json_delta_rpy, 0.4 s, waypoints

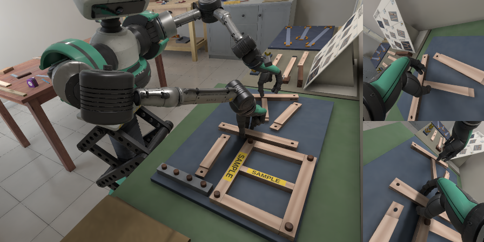R 524 -19 34, 0 -1 -100, 22 98 -1, 41, tips 15 19 124, 24 75 126, 6 75 125, -10 40 66, -22 39 60. L 576 183 80, 1 0 -100, -74 -67 -1, 41, tips 15 -19 124, 23 -75 126, 6 -75 126, -10 -40 66, -22 -39 60. Base. Camera 606 -641 519, -38 73 -56, 92 37 -13

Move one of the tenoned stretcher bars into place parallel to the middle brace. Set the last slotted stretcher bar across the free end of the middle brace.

{"right": {"position": {"x": 0.0, "y": 0.2, "z": -0.3}, "thumb": {"thumb_x": 0.1, "thumb_y": -0.1, "thumb_z": 0.0}, "index": {"index_x": 0.0, "index_y": 0.1, "index_z": 0.0}, "middle": {"middle_x": 0.0, "middle_y": -0.7, "middle_z": 0.1}, "ring": {"ring_x": -0.3, "ring_y": 0.1, "ring_z": 0.6}, "little": {"little_x": 0.4, "little_y": 0.0, "little_z": 0.8}}, "left": {"position": {"x": 29.0, "y": -27.9, "z": 0.2}, "rotation": {"roll": -0.3, "pitch": 0.1, "yaw": -25.8}, "thumb": {"thumb_x": -0.1, "thumb_y": -0.2, "thumb_z": 0.0}, "index": {"index_x": 0.0, "index_y": 0.8, "index_z": 0.0}, "middle": {"middle_x": 0.0, "middle_y": -0.4, "middle_z": 0.0}, "ring": {"ring_x": 0.0, "ring_y": -0.1, "ring_z": -0.1}, "little": {"little_x": 0.5, "little_y": 0.0, "little_z": -0.5}}, "base": {"forward": 0.0, "left": -0.1, "turn_left": 0.0}}
